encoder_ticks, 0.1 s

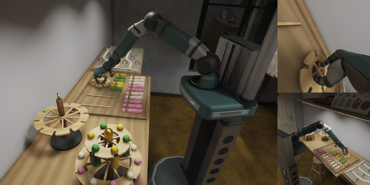R joints 42 58 84 -4 -34, 560 -465 33, -10 -36 -93, 96 -28 0, 21, tips 14 22 124, 15 72 125, 6 44 74. Torso joints 708. Base. Camera 568 741 658, -20 -83 -51, -98 20 6
2531,2710,3006,1997,1664,21,14,22,124,15,72,125,6,44,74,708,0,0,2048

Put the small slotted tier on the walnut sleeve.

2530,2715,3003,1994,1665,21,16,23,125,15,70,125,6,44,74,708,0,0,2048
